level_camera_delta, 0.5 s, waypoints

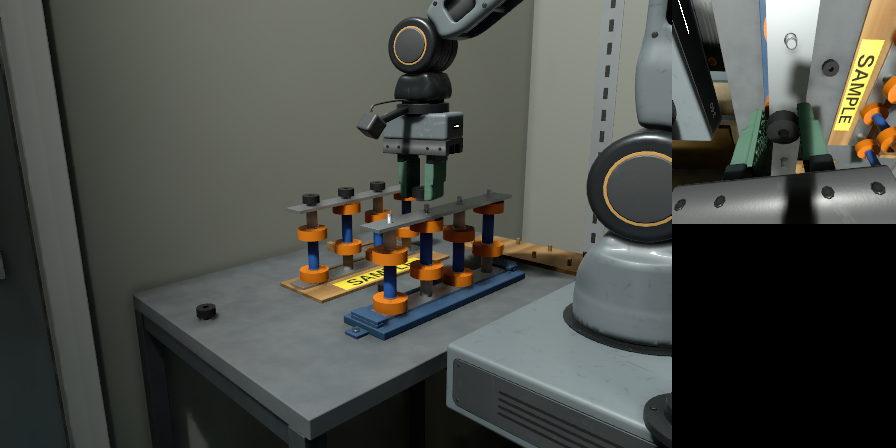R 115 143 749, 0 100 0, -80 0 60, 26. Base. Camera 1182, -1 25 97, 100 3 0

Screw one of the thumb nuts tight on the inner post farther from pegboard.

R509504512500500500474 B500500500
